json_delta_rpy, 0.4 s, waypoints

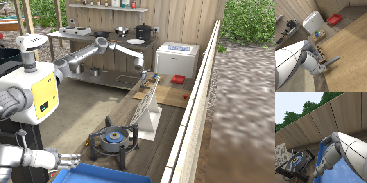R 437 -354 251, 20 84 -50, 97 -24 0, 104, tips 9 -10 133, 25 113 135, 7 113 135, -11 113 131. L 546 774 102, 0 -1 -100, -11 -99 1, 11, tips 15 -31 134, 16 -70 135, 7 -47 80, -11 -43 71. Base. Camera 882 -1023 933, -19 87 -45, 97 22 3

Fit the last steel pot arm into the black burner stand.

{"right": {"position": {"x": -0.3, "y": -0.9, "z": -0.2}, "rotation": {"roll": 0.1, "pitch": 0.0, "yaw": 0.0}, "thumb": {"thumb_x": -0.4, "thumb_y": 0.2, "thumb_z": -0.4}, "index": {"index_x": 0.1, "index_y": -0.4, "index_z": 0.1}, "middle": {"middle_x": 0.0, "middle_y": -0.2, "middle_z": -0.2}, "ring": {"ring_x": 0.0, "ring_y": -0.4, "ring_z": 0.1}}, "left": {"position": {"x": 0.3, "y": 2.5, "z": -6.3}, "rotation": {"roll": 0.2, "pitch": -0.5, "yaw": -0.5}, "thumb": {"thumb_x": 0.0, "thumb_y": 0.1, "thumb_z": 0.3}, "index": {"index_x": -0.1, "index_y": -0.2, "index_z": 0.3}, "middle": {"middle_x": 0.2, "middle_y": 0.2, "middle_z": -0.7}, "ring": {"ring_x": 0.0, "ring_y": -0.3, "ring_z": -0.7}}, "base": {"forward": 0.1, "left": 0.5, "turn_left": 0.0}}
